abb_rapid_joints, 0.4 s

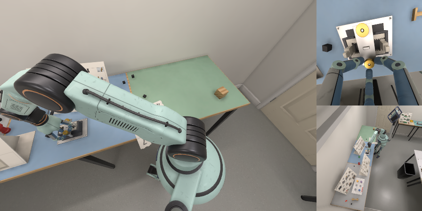R joints -17 46 74 -3 53 -167, 568 179 79, -1 0 -100, -100 -9 1, 29, tips 0 -22 146, 19 11 146, -20 11 147. Torso joints 274. Base. Head -63 57. Camera 4 148 708, 25 -48 -84, -89 -46 0
MoveAbsJ [-17.0,45.8,73.6,-2.9,53.3,-166.8], vmax, fine, tool0;
g_MoveTo 28.6;
Set_thumb [0.0,-22.2,146.4];
Set_index [19.2,11.3,146.3];
Set_middle [-19.5,11.2,147.0];
Set_torso [273.5];
Set_base [0.0,0.0,0.0];
Set_head [-62.9,57.3];

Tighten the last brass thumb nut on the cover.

MoveAbsJ [-17.0,46.0,73.6,-2.9,53.1,-166.7], vmax, fine, tool0;
g_MoveTo 28.2;
Set_thumb [0.0,-21.9,146.5];
Set_index [18.9,11.0,146.2];
Set_middle [-19.4,11.1,147.0];
Set_head [-62.8,57.3];
